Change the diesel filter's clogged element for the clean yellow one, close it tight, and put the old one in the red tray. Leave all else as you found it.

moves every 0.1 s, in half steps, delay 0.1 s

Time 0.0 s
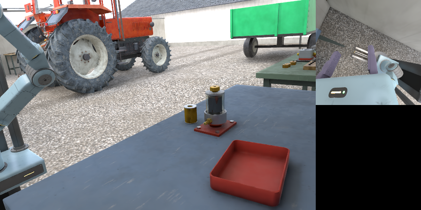C517 R345505424465568436407468518072e367530512

hold
B503500501
B509500505
B519500509
B529500514
B538500518
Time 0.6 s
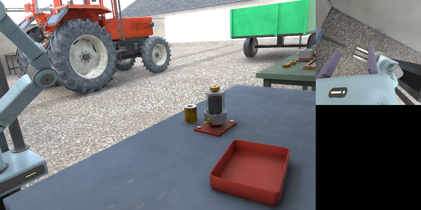C517 R351504422466568435406469516072e370530510

B545499521
B552497524
B557497527
B562496529
B564493531
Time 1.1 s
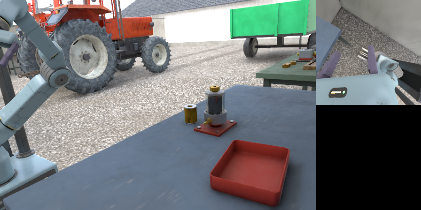C517 R378505410472568432405468507072e388530501

B566492532
B566491532
B565489531
B561488529
B557487527
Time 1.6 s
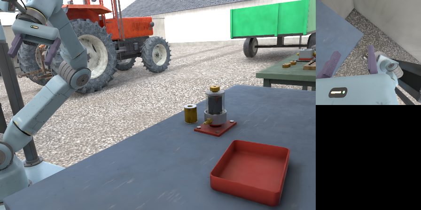C517 R413505395481568429405468496072e412530487

B551487525
B544489522
B536490518
B523493514
B508498510
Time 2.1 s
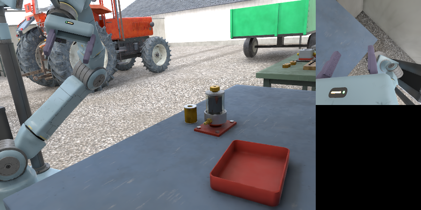C517 R438505385486568428406468488072e430530476

B499500506
hold
hold
hold
hold
hold
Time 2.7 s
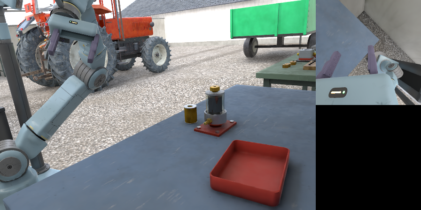C517 R438505386488568428406468486072e431530476

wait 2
Re504498504
R500502500e506496508
Re506496508
Re506496508
Re508494508
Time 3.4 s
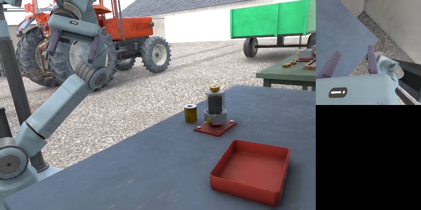C517 R439505386488568428406468486072e432530478

Re508492510
Re508492510
Re510492510
Re509492512
Re509490512
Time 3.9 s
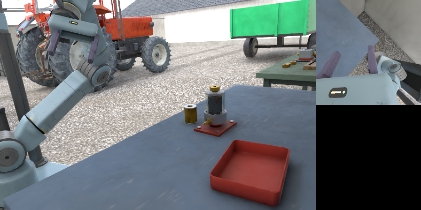C517 R439505386488568428406468486072e434528480

Re509490512
Re511490513
Re511490513
Re509490512
Re510490510
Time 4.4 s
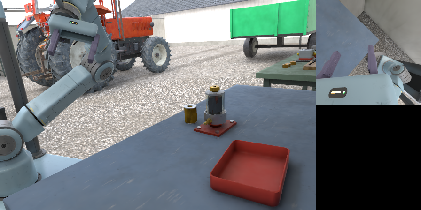C517 R439505386488568428406469486072e437525484

Re510490510
Re510490510
Re508488510
Re508490510
Re508490510
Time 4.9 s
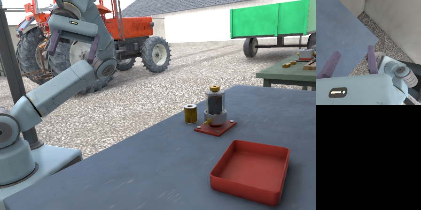C517 R439505386488568428406468487072e439522486

Re508490510
Re508490508
Re508490508
Re506490508
Re506490508
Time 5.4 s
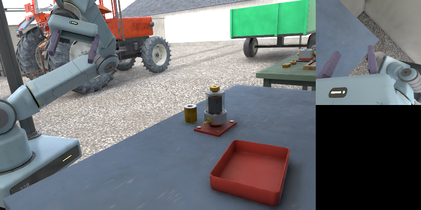C517 R439505386487568428406468487072e442519489

Re506490506
Re506490506
Re504490506
Re500486508
Re495480512
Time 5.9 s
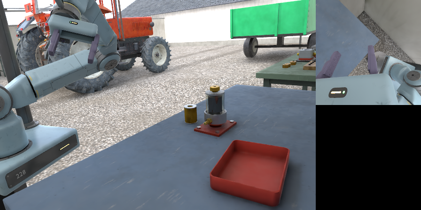C517 R439505386487568428406468487072e443517491

Re491472518
Re489468520
Re489468518
Re489470516
R500498500e489472514
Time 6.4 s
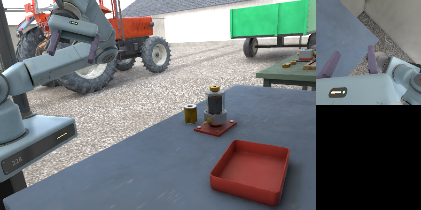C517 R439505386487568428406468487072e441509495

Re492476510
Re494478510
hold
Re496484506
hold
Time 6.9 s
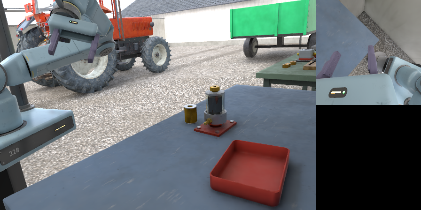C517 R439505386488568428406469487072e439504498

Re496486504
hold
hold
R500498500
hold
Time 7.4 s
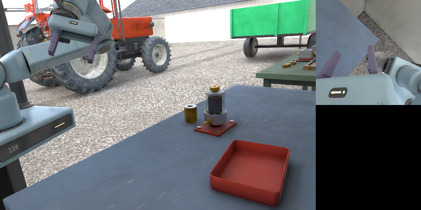C517 R439505386488568428406469487072e438501499

hold
R520504509504496494466e485476511
R543512518509490486500e471452521
R567518529515486481500e461434522
R586524538521482477500e467440513
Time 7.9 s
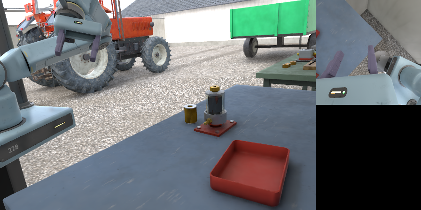C517 R443506388493571430405474482057e435496501

R596526544525482477500e480454501
R602528546529482479500e492462492
R602528546531482483500
R600528546533482487500
R602526550532484491500
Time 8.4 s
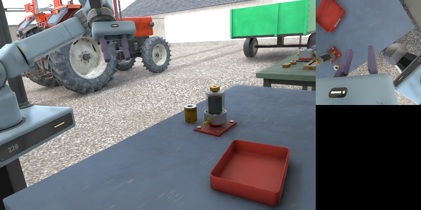C517 R469513400518584449407498464038e430484501

R598524548532486497500
R598524548530486501500
R598524548530486505500e534496453
R596524550528488511500e540506448
R596524546523488515500
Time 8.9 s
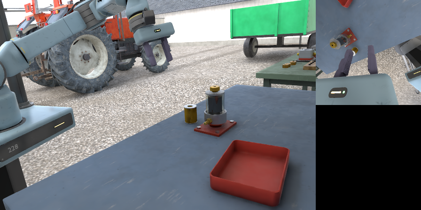C517 R496520413524595479413512453038e437479491

R592520544519490517500
R586518542515490517500
R576518537511492517500
R567516531507492516500
R561514527505494516500
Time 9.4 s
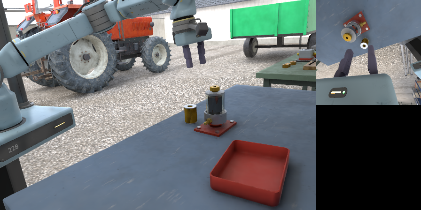C517 R520525426510599497416507447038e448483474

R549512520503496512500
R535510514502496508500
hold
R504502500500500502500
hold
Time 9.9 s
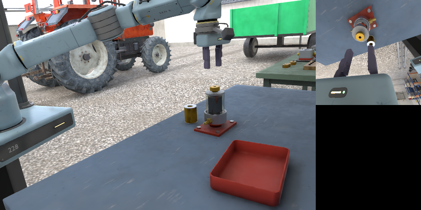C517 R532528431500600500418500443038e455489459

hold
R500500498
hold
R502508500500494500500
R504522500500486500500
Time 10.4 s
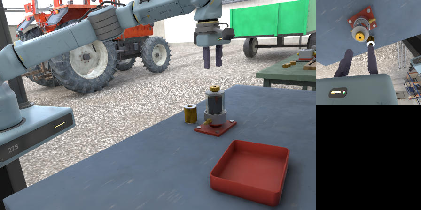C517 R532528431500600500418500443038e456489458

R506538502500486500500
R506552506
R506558506
R506556504
R504544502
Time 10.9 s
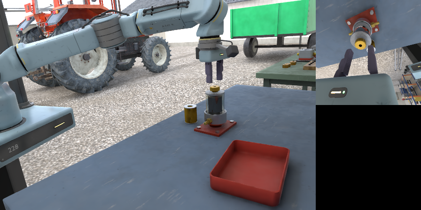C517 R533541432500600500423500437038e457495460

R500532502500500500495
R502518502
R504508504500500500463
R504502502
hold
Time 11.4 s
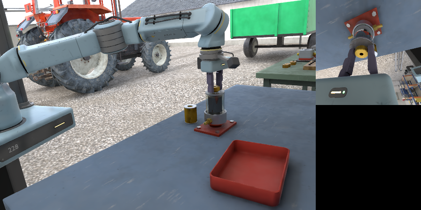C517 R534547433500600500423500437029e457500461

hold
hold
R502500496500472500500
R506500492500428500500e503482480
R508500490502400500500
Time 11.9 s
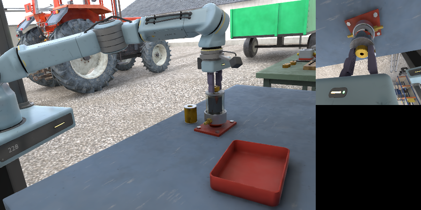C517 R535547433500600500434500425028e458499460

R510500492502394500500
R512500495500392500500
R512500497500392502500
R512500499500392502500
R510500500502392500500
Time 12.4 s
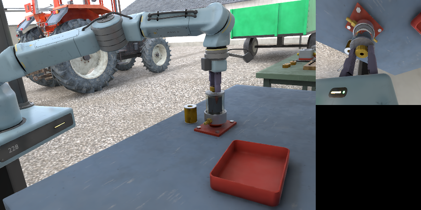C517 R538547432500600500528500404028e459497453

R510500502502392500500
R508500504500394502500
R506500506500392502500
R504500506500392500500
R502500506500394500500e498488494
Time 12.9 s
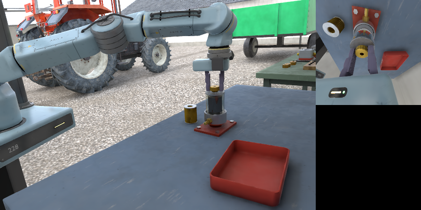C517 R541547435500600500596500473028e460498447

R500500506500396500500
R498500506500396500500
R494500506500396500500
R492500504500396500500
R492500504500398500500
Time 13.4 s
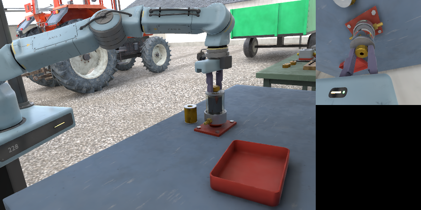C517 R540547438500600500576500565028e459494448

R490500502500398500500
R488500499500394500500e492466502
R488500495500394500500
R488500493500398500500
R488500491500400500500
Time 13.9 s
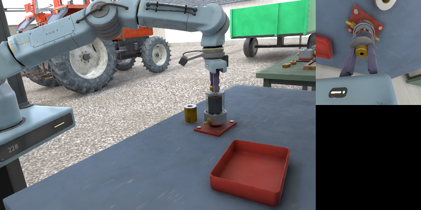C517 R537546439500600500489500599028e457487450

R490500490500402502500
R491500488500402502500
R493500488502402500500
R493500486502402500500
R495500484500402502500
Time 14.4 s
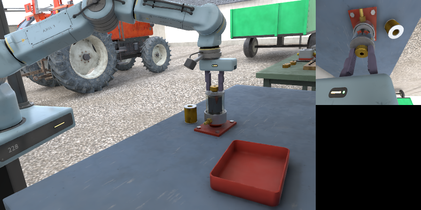C517 R534546437500600500414500551028e455481450

R497500484500402502500
R499500484500404502500
R501500484500402502500
R503500486500418502500
R502500490500456502500
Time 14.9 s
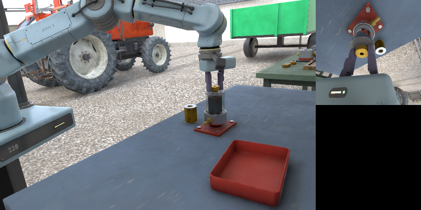C517 R534546434500600500407500463028e455480449

R500500494
hold
hold
R498500496500502500510
R498500496500502500509
hold
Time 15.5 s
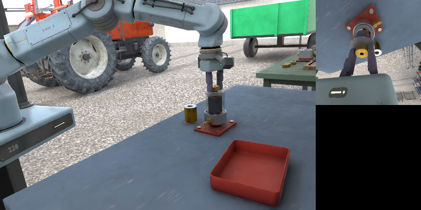C517 R534546434500600500412501452028e455480448

hold
R500500502500504500500
R496498502500518500500e501506520
R494498504500540500500
R493498512500574500500
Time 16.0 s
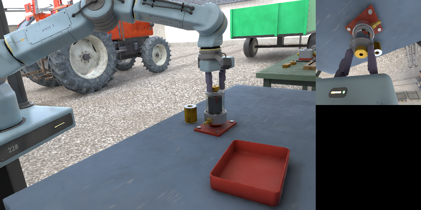C517 R534546433500600500409500458037e455481450

R497500514498598500500
R501500518498606500500
R503500516500604500500
R505500512500602500500
R509500512500604500500
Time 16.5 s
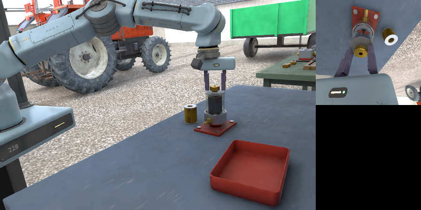C517 R533546437500600500409500541037e454484457

R512502511498596500500
R512500507498586500500
R512500505500584500500e511520488
R514502503500590500500e509520482
R514500499500594500500
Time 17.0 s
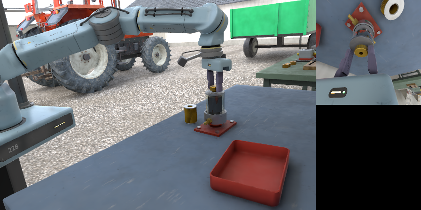C517 R536546439500600500476500597037e456492458

R514502499500598500500
R514500497500600500500
R512500493500600500500
R513500489500598500500
R511502488500598500500
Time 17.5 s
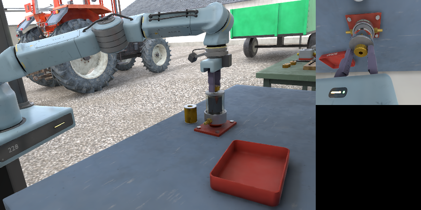C517 R540546438500600500563500578037e459499452

R507502486500600500500
R505500486500600500500
R503500484500600500500
R499502484500602500500
R495500486500604500500
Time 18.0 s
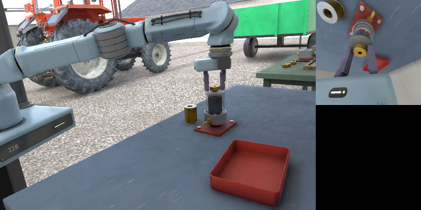C517 R541546435500600500600500494037e461503445

R493498486498608500500
R491500488498610500500
R486500489500612498500
R488500493500588498500
R494500498500542500500
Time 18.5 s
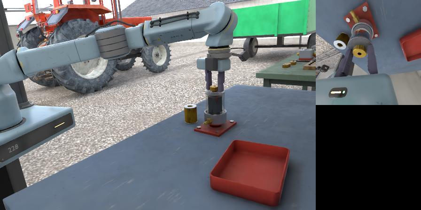C517 R539546431500600500546500411037e460504451

hold
hold
hold
hold
R500500504500500500496e496488504
R498500508500500500463
